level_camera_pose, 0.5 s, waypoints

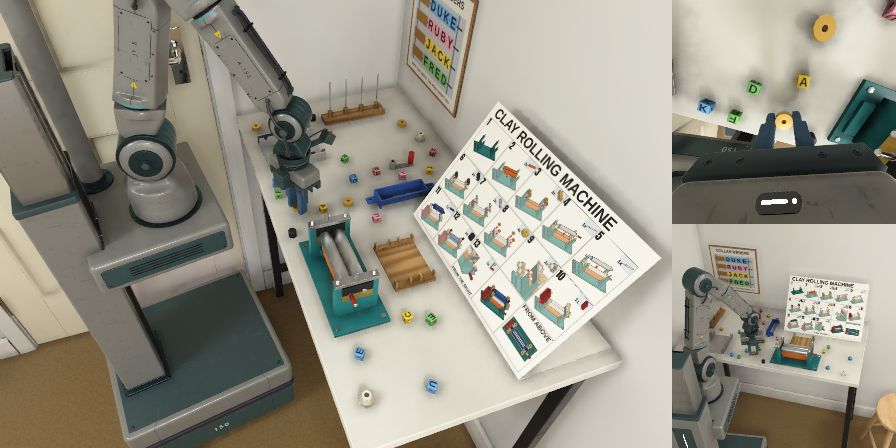R -86 765 805, 0 100 0, 67 0 -74, 24. Camera 796, 0 72 70, 100 0 0
R479691451500600500567500426024

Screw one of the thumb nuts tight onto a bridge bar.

R486667444500600500571500430000
